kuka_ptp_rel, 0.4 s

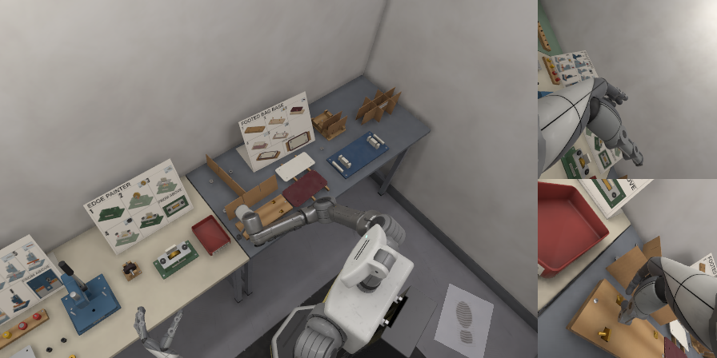R joints 41 23 -60 90 5 -96 70, 654 -134 53, -6 -30 -95, 97 -24 2, 5, tips 17 36 122, 18 66 124, 7 47 80, -11 43 71. L joints -21 56 29 134 64 -18 103, 507 452 488, 57 -81 17, -82 -57 2, 104, tips 9 10 133, 25 -112 135, 7 -113 135, -11 -113 131. Torso joints 806. Base. Camera 96 518 1735, 31 -45 -84, -79 -62 4

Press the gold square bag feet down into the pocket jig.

R: PTP_REL {A1 0.44, A2 -0.34, A3 0.14, A4 -1.64, A5 0.63, A6 0.79, A7 -0.43}
L: PTP_REL {A1 -0.10, A2 0.00, A3 0.09, A4 0.07, A5 0.04, A6 0.03, A7 0.00}
